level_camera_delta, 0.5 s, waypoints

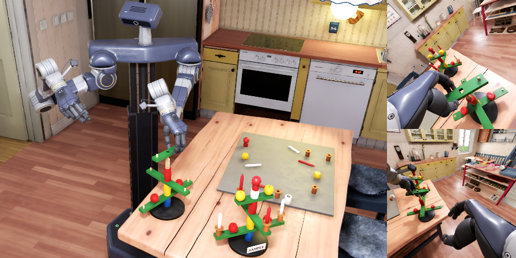R -394 701 1421, 56 82 14, 25 0 -97, 46, tips 15 16 125, 23 77 126, 6 78 126, -10 40 66, -21 39 59. L -47 787 1337, -5 100 -7, -74 1 67, 22, tips 15 -29 124, 24 -66 125, 6 -66 125, -10 -42 56, -22 -42 51. Base. Camera 1063, 2 46 89, 100 -4 0

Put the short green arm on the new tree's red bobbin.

R501500500500500500501t500500500m500500500r500501500l500501499 L500515500500500500485t503477492i498512496m499512496r500500500l501501500
